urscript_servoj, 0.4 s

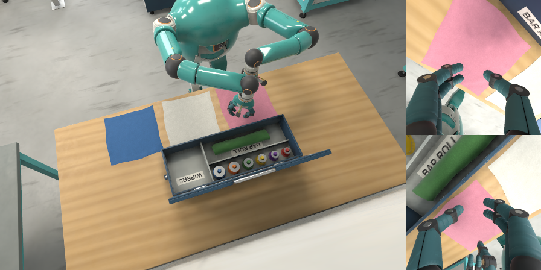R joints 137 36 -87 65 -70 95 5, 575 -4 126, -2 -4 -100, -59 -81 4, 36, tips 0 -27 146, 12 26 147, -12 26 147. L joints 126 55 -68 105 -74 101 27, 461 73 122, -1 3 -100, 58 -81 -3, 36, tips 0 27 146, 12 -26 147, -12 -26 147. Torso joints 343. Base. Camera 1064 -298 1180, -38 9 -92, 27 96 -2
servoj([2.3992, 0.6208, -1.5151, 1.1350, -1.2158, 1.6618, 0.0827]) # right
rq_move(182) # right
set_thumb([0.000, -0.027, 0.146]) # right
set_index([0.012, 0.026, 0.147]) # right
set_middle([-0.012, 0.026, 0.147]) # right
servoj([2.1929, 0.9557, -1.1828, 1.8395, -1.2954, 1.7570, 0.4638]) # left
rq_move(182) # left
set_thumb([0.000, 0.027, 0.146]) # left
set_index([0.012, -0.026, 0.147]) # left
set_middle([-0.012, -0.026, 0.147]) # left
set_torso([0.343])
set_base([0.000, 0.000, 0.0000])

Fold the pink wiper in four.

servoj([2.3882, 0.5477, -1.4916, 1.1032, -1.2438, 1.6579, -0.1372]) # right
set_middle([-0.012, 0.027, 0.146]) # right
servoj([2.1644, 0.9669, -1.1487, 1.9968, -1.2859, 1.7466, 0.3417]) # left
rq_move(183) # left
